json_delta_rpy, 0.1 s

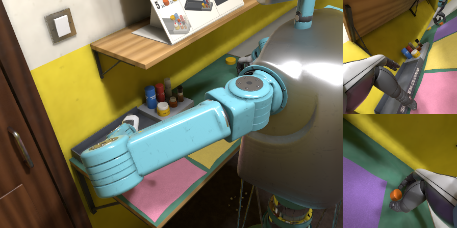R 452 -429 19, 7 -2 -100, 94 -33 7, 27, tips 15 18 124, 15 75 125, 6 44 75. L 459 244 117, 27 -26 -93, -68 63 -37, 96, tips 15 12 123, 21 -106 124, 4 -106 125. Base. Camera -217 738 813, 57 -57 -60, -75 -66 -9

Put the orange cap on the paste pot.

{"right": {"grip": 0.23, "thumb": {"thumb_x": 0.0, "thumb_y": 1.2, "thumb_z": 0.0}}}
